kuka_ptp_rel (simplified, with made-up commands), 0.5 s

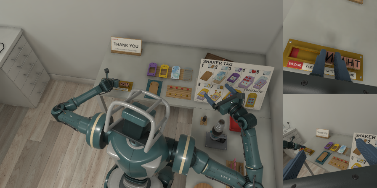R joints -47 75 89 128 -53 52 -14, 362 -295 419, 71 68 -20, 69 -72 0, 110. L joints 27 69 -36 120 -145 64 55, 505 347 73, 70 8 -71, 12 -99 1, 18. Torso joints 297. Base. Camera -337 -194 1434, 49 21 -85, 30 -95 -6

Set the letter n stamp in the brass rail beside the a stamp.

R: PTP_REL {A1 0.11, A2 -0.21, A3 0.15, A4 0.11, A5 0.10, A6 0.16, A7 0.02}
L: PTP_REL {A1 -0.09, A2 0.19, A3 0.08, A4 0.28, A5 -0.04, A6 0.02, A7 0.19}
L: GRIP(0.0)
SET_base({forward 1.1, left 0.4, turn_left -0.08})
